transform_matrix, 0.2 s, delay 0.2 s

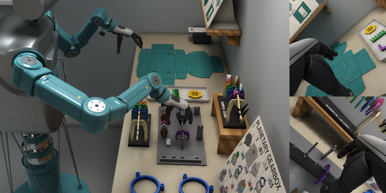R 631 -233 110, 8 -2 -100, 98 -16 8, 48, tips 15 3 125, 15 90 125, 6 43 74. L 471 307 187, 21 0 -98, -98 0 -21, 96, tips 15 12 123, 21 -106 124, 4 -106 125. Base. Camera 360 -1424 1013, 9 84 -54, 99 -11 0
right matrix: 0.165 0.983 0.080 0.631 0.986 -0.164 -0.017 -0.233 -0.003 0.082 -0.997 0.110; gripper: 0.048; thumb: 0.015 0.003 0.125; index: 0.015 0.090 0.125; middle: 0.006 0.043 0.074
left matrix: -0.002 -0.979 0.205 0.471 -1.000 0.002 -0.002 0.307 0.002 -0.205 -0.979 0.187; gripper: 0.096; thumb: 0.015 0.012 0.123; index: 0.021 -0.106 0.124; middle: 0.004 -0.106 0.125
base: 0.000 0.000 0.000

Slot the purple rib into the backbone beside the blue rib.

right matrix: 0.164 0.983 0.083 0.645 0.986 -0.164 -0.009 -0.238 0.005 0.084 -0.996 0.085; gripper: 0.049; thumb: 0.015 0.004 0.125; index: 0.015 0.091 0.125; middle: 0.006 0.043 0.075
left matrix: -0.002 -0.979 0.205 0.471 -1.000 0.002 -0.002 0.308 0.001 -0.205 -0.979 0.187
